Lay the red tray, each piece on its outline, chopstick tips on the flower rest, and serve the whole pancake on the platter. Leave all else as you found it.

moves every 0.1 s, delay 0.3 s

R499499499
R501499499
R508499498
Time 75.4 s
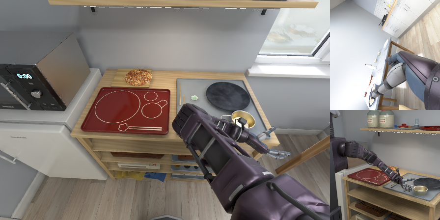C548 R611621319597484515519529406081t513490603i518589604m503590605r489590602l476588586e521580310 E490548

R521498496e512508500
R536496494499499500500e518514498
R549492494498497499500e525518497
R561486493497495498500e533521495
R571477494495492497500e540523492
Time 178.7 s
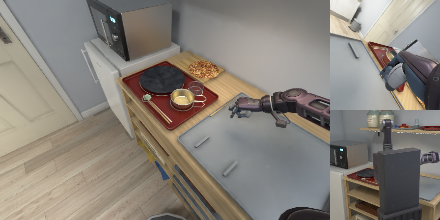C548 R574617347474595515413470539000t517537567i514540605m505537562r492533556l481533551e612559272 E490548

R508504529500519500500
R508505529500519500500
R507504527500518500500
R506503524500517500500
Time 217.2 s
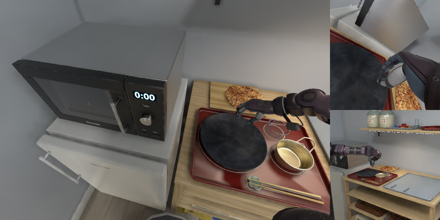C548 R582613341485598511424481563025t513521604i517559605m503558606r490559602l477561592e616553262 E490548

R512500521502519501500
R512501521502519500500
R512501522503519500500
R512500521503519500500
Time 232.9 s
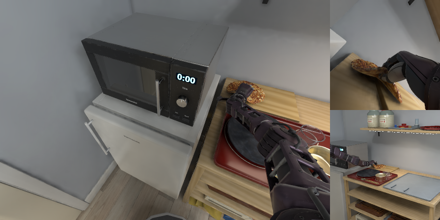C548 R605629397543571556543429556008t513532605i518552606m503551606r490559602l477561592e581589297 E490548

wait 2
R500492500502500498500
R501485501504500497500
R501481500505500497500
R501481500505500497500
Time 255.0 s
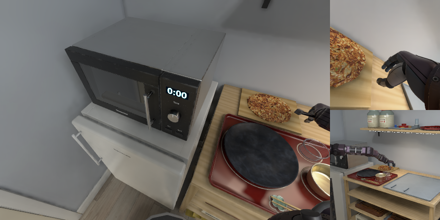C548 R658623349524594525565466568027t513520604i517559606m503559605r490559602l477561592e615559264 E490548

hold
Rt515485500i500514500m500513500r500514500l502506500
Rt516475500i500517501m500517502r500518501l502513499
Rt515471497m500518502r500518501l502516497
Rt515475493i500509500m500518500r500515499l500514497
Rt517483491i500507499m500515498r500512499l499510497
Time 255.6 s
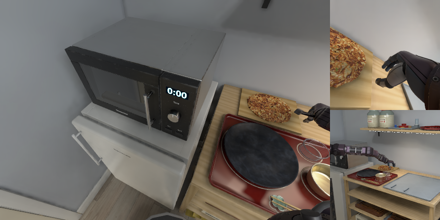C548 R658623349524594525565466568039t519513605i517565606m503565606r489565603l478564592e615559264 E490548

Rt516490492i500507499m500511498r500510499l499506498
Rt518497492r500507500l499505498
Rt518500492i500503500l499504499
Rt515501493i500503500
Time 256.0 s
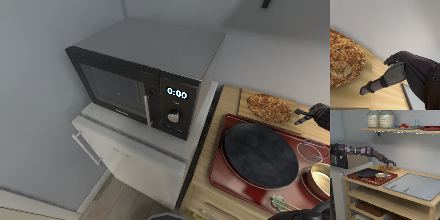C548 R658623349524594525565466568081t540484598i518579606m503586606r489585602l478581589e615559264 E490548

Rt515502492i500503500l499503499
Rt516504490i500505499l500503498
Rt516504489
Rt515505488i500503499
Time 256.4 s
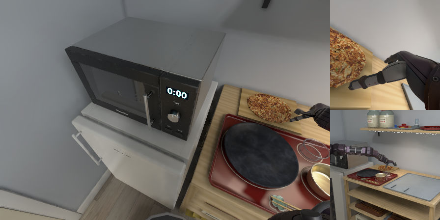C548 R658623349524594525565466568081t560483589i518585606m503590605r489590602l477585587e615559264 E490548

R499502500499501501500t513505488
R500507501497502503500t512506487l499502499
R500513502495503505500t511506487
R501517502493504507500t509505488
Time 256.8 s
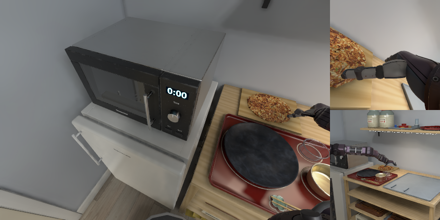C548 R658623349524594524565466568081t579488576i518588605m503590605r489590603l477586587e615559264 E490548

R501516502493504507500t507505489
R500512502495503505500t507505488
R499507501497502503500t506505488
R499503500
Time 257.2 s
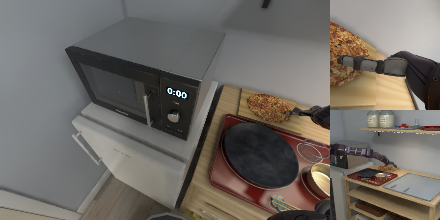C548 R659629349517597516571477566081t592495561i518589604m503590605r489590603l476588586e613564267 E490548

Rt502502496
hold
hold
R498507498501499498500
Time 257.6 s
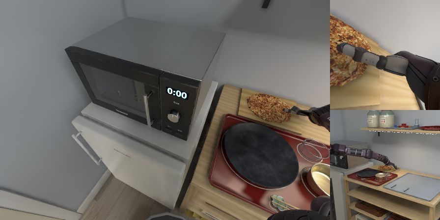C548 R659632350513598512573483566077t598500548i518589604m503590605r489590603l476588585e611567271 E490548

R497514497502498497500
R496517497503497497500
R496515498503498497500
R493509500502499498500
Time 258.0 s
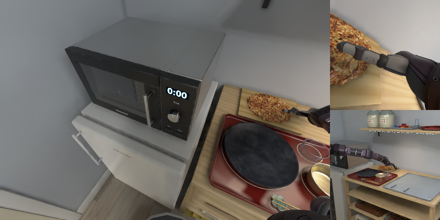C548 R659634349514598513573481566076t599500548i518589604m503590605r489590603l476588586e611568271 E490548

R490503502
R488499504
R488499505
R490499504i503498501
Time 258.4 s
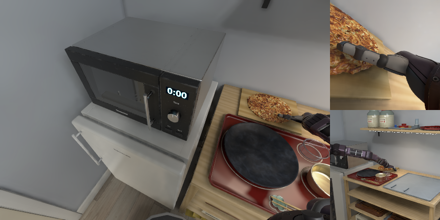C548 R657639349517597516570476567076t599501548i517589604m503590605r489590603l475588586e610571270 E490548

Ri506497502
Ri507495502
R499500499i506495502
Ri504496501
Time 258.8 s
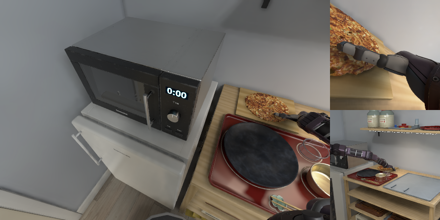C548 R654639351517597516571476567077t599501548i517590604m503590605r489590603l475588586e610571271 E490548

Ri500498501
Ri495501500
Ri492505498
Ri490508496
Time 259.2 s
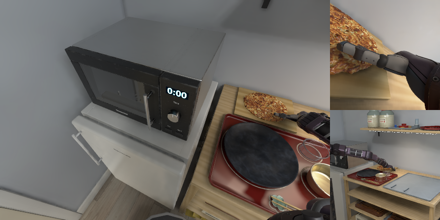C548 R654639351517597517570476567075t599501548i522586605m503590605r489590603l475588586e610571271 E490548

R496499501i497504499
R489499505501500499500i502500500
R481499508501499499500i504498501e499500505
R476499510i504498501
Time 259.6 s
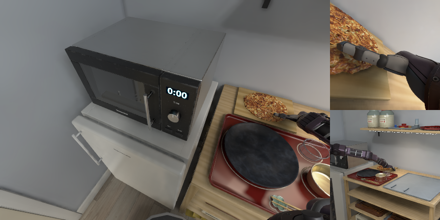C548 R654639351517597516570476567077t599501548i513590603m503590605r489590603l475588586e610571271 E490548

R473499513500498500500i507494503
R473500513i509492503
R472500513500498500500i509491503
R472501513i508490503
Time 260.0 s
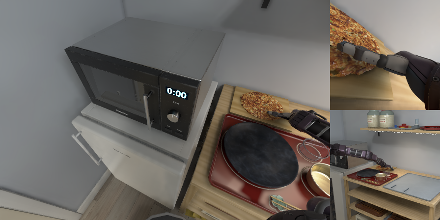C548 R646639354518597517570475567077t599501548i515591603m503590605r489590603l475588586e610571272 E490548

R473501513501498500500i503491502
R475501512i499493502
R479501509500498499500i493499500
R488500505i491503499
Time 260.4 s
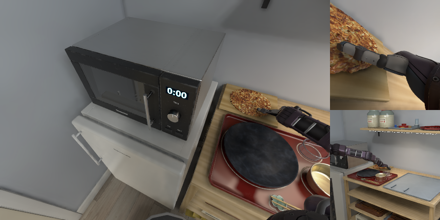C548 R637639360518597518569475568074t599501548i523584606m503590605r489590603l475588586e608573274 E490548

R494500502i490507497
Ri492513494
Ri499512495
Ri504504499
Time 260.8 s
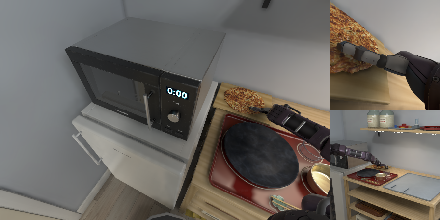C548 R631639363519596519567474569073t599501548i515583606m503590605r489590603l475588586e607575276 E490548

Ri506498501
R500499499i505496502
R501499499
hold
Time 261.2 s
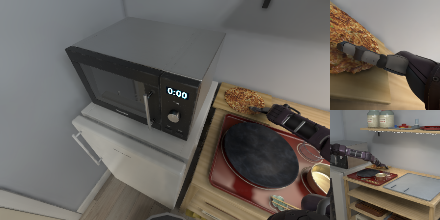C548 R630639363519596519567474569078t599501548i514593602m503590605r489590603l475588586e607575276 E490548

hold
R499499499
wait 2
R497499500
R495499501
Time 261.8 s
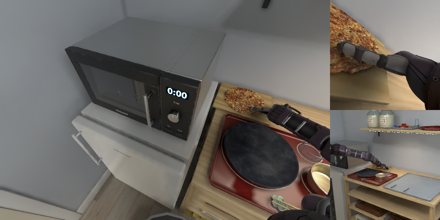C548 R631639362519596519567474569077t599501548i518590604m503590605r489590603l475588586e607575276 E490548

R497492499501499500500
R500483495502498499500i500498501
R498474491504496499500i501494502
R491469490506494500500i500499500
R488470491506493500500
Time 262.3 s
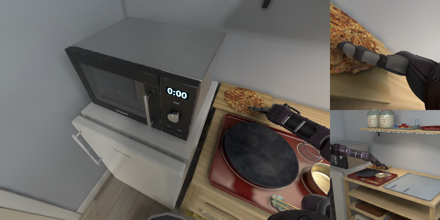C548 R630638362518596519567473569077t599501548i517590604m503590605r489590603l475588586e607574275 E490548

R488476493505494500500i500503499
R492486496504497501500i500501500
hold
R499499500500500500500i500501500
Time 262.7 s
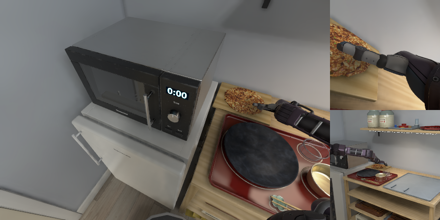C548 R628627359518595527561468572075t599501548i518587605m503590605r489590603l475588586e613565269 E490548

R499499500
hold
Rt494501514i501511495m500512498r499511496l498506497
Rt487509525i502509496m500518494r498517492l496508494
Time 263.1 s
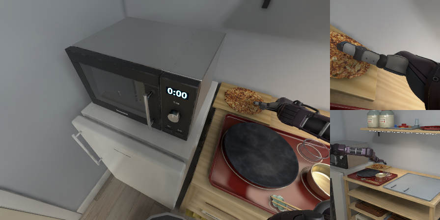C548 R626623359516594531560466573076t599501548i518589604m503590605r489590603l475588586e614562266 E490548

Rt485516525i502509495m500518493r497517491l496506496
Rt481527524i502508495m500514494r498516489l496505496
Rt481527518i501508495m500509496r498513490l497505496
Rt483521513m500506497l498505495
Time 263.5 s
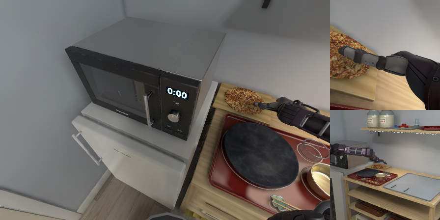C548 R626623359516594531560466573081t594502560i518597601m503600604r489599599l474592583e614562266 E490548

Rt487511509i500507496m500505498l498505495
Rt491504505i500506495r500501499l499505495
Rt495501503l499505495
Rt497500502l499504495
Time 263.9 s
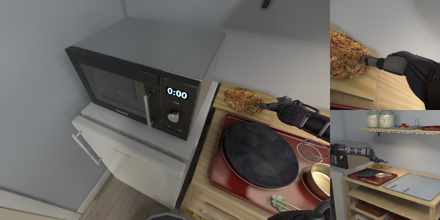C548 R626623359516594531560466573066t573531585i520603597m503614597r486616587l470597579e614562266 E490548

Rt499500501l499503496
Rl499502497
Rl499503496
Rt500499500
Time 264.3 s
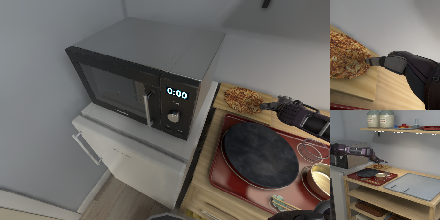C548 R626623359516594531560466573067t564534591i520609593m503618596r486617586l469602573e614562266 E490548

hold
Rl499501498
R499500500
Rt500501500
hold
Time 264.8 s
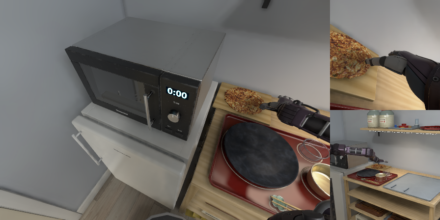C548 R626623359516594531560466573067t564534591i520609592m503618596r486617586l468604571e614562266 E490548

R499499500
hold
Rt500499500
R492499501501499500500
R481498503502497501500
R469497504504495502500
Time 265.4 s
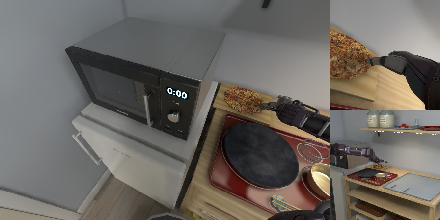C548 R626623359516594531560466573067t564534591i520609592m503618596r486617586l468603572e614563267 E490548

R460497506505494502500t500501500
R454497507505493502500
R451497508506492502500
R451497508506493503500
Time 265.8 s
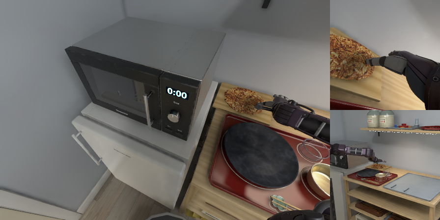C548 R619622360514593534557465574068t564533591i520609592m503618596r486617586l468603572e614563267 E490548

R452499508505493503500t500499500e493511511
R455501509505493502500e491513513
R459503510504493502500
R462507511503494502500
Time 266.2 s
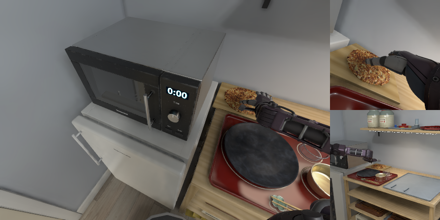C548 R599621364507590542551460576067t564534591i520609592m503618596r486617586l467603572e612568269 E490548

R464508512503495502500
R465510512503495502500t500501500
R466510512503495502500
R470509511503496501500
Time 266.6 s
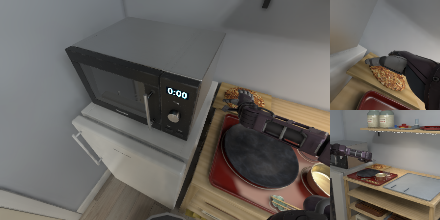C548 R582623368500588548545457578068t564533591i520609592m503618596r486617586l467604572e608574275 E490548

R476507508502497501500
R485504504t500499500l500501499
hold
Rt503488500
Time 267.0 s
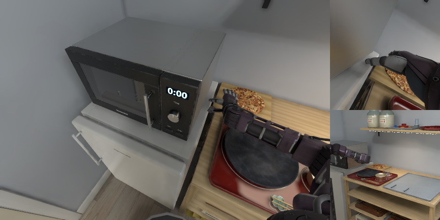C548 R568627373495586551541455579067t564534591i520609592m503618596r486617586l467604571e601583280 E490548

Rt504486500
R498499500t504485500
R498499500500499500500t503485500
Rt502484500
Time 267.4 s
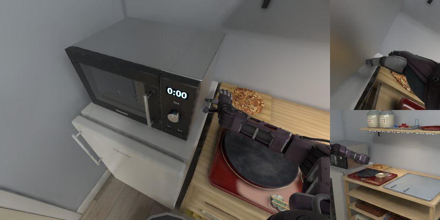C548 R565628374493585552540455580067t562534592i520609592m503618596r486617586l467605570e599585281 E490548

Rt502484500
Rt501484499
Rt499487499
Rt498493500
